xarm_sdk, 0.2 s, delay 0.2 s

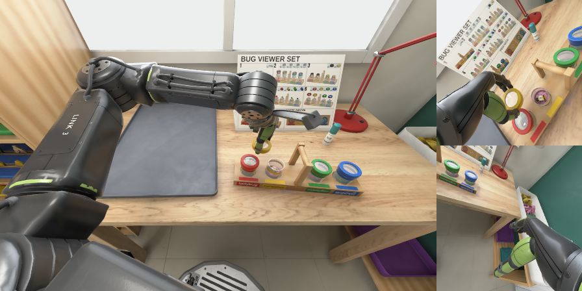R 195 -468 918, 0 0 -100, 99 -14 0, 96, tips 15 -12 123, 21 106 124, 4 106 125, -13 107 122, -28 104 102. L 462 20 861, 0 0 -100, -98 18 0, 48, tips 16 -16 124, 25 -79 125, 6 -79 125, -10 -42 56, -22 -41 51. Base. Head 20 45. Camera 96 26 1191, 67 24 -71, 34 -94 0
right.set_servo_cartesian([194.6, -467.6, 918.4, 179.9, -0.2, 81.8])
right.set_gripper_position(850)
right.move_thumb(15.0, -12.1, 123.1)
right.move_index(21.1, 105.7, 124.2)
right.move_middle(4.0, 106.4, 125.3)
right.move_ring(-12.5, 106.7, 121.6)
right.move_little(-28.1, 104.4, 102.2)
left.set_servo_cartesian([461.9, 19.7, 861.1, -179.8, 0.1, -100.1])
left.set_gripper_position(427)
left.move_thumb(15.6, -15.6, 124.5)
left.move_index(24.7, -78.6, 125.5)
left.move_middle(6.2, -79.2, 124.9)
left.move_ring(-10.0, -41.6, 56.4)
left.move_little(-21.7, -41.1, 50.9)
base.move(0.0, 0.0, 0.0)
head.move(19.9, 44.9)

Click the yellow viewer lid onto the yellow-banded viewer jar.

right.set_servo_cartesian([194.6, -467.4, 918.5, 179.9, -0.2, 81.8])
right.move_thumb(14.9, -12.0, 123.1)
right.move_index(21.1, 105.6, 124.3)
right.move_ring(-12.6, 106.7, 121.6)
left.set_servo_cartesian([442.3, -36.9, 842.5, -179.8, -0.2, -103.8])
left.set_gripper_position(298)
left.move_thumb(19.2, -55.6, 111.4)
left.move_index(22.0, -57.3, 121.2)
left.move_middle(6.0, -58.7, 118.9)
left.move_ring(-10.0, -43.6, 55.5)
left.move_little(-21.4, -41.2, 50.7)
